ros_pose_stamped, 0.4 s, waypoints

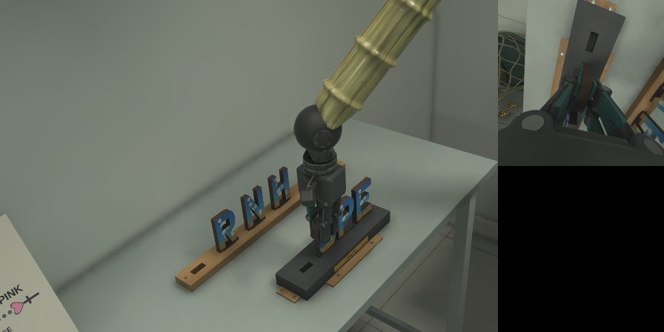R 693 -30 948, 0 0 -100, 87 -49 0, 11. Camera 532 886 1704, 26 -80 -54, -96 -24 -12
pose: {position: {x: 0.6934, y: -0.0301, z: 0.9477}, orientation: {x: 0.862, y: 0.507, z: 0.000, w: 0.002}}
gripper: {position: 0.0114}

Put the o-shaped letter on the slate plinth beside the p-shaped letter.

pose: {position: {x: 0.6938, y: -0.0300, z: 0.9437}, orientation: {x: 0.861, y: 0.509, z: 0.000, w: 0.000}}
gripper: {position: 0.0000}
